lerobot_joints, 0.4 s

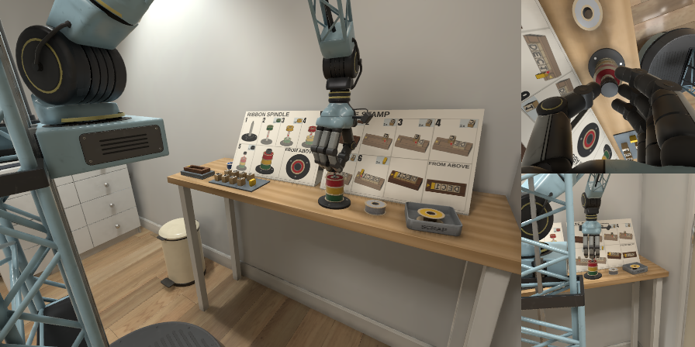R joints 56 48 44 110 -48 45 -155, 623 -233 132, -4 0 -100, -99 13 4, 26, tips 0 -24 175, 30 18 177, 0 26 179, -30 18 177. Torso joints 575. Base. Camera -13 -654 347, 60 74 -31, 76 -65 -6
{"j1.pos": 55.7, "j2.pos": 48.1, "j3.pos": 44.4, "j4.pos": 110.2, "j5.pos": -48.4, "j6.pos": 45.5, "j7.pos": -155.4, "grip.pos": 17, "thumb_x.pos": 0.0, "thumb_y.pos": -23.5, "thumb_z.pos": 175.5, "index_x.pos": 30.3, "index_y.pos": 18.3, "index_z.pos": 177.1, "middle_x.pos": 0.0, "middle_y.pos": 26.2, "middle_z.pos": 178.6, "ring_x.pos": -30.3, "ring_y.pos": 17.6, "ring_z.pos": 177.0, "t1.pos": 575.0, "forward.pos": 0.0, "left.pos": 0.0, "turn_left.pos": 0.0}

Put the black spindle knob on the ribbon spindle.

{"j1.pos": 55.1, "j2.pos": 49.0, "j3.pos": 43.6, "j4.pos": 110.1, "j5.pos": -49.2, "j6.pos": 44.7, "j7.pos": -154.9, "grip.pos": 8, "thumb_x.pos": 0.0, "thumb_y.pos": -19.1, "thumb_z.pos": 173.6, "index_x.pos": 30.3, "index_y.pos": 18.5, "index_z.pos": 177.2, "middle_x.pos": 0.0, "middle_y.pos": 18.0, "middle_z.pos": 176.4, "ring_x.pos": -30.3, "ring_y.pos": 18.1, "ring_z.pos": 177.1, "t1.pos": 575.0, "forward.pos": 0.0, "left.pos": 0.0, "turn_left.pos": 0.0}
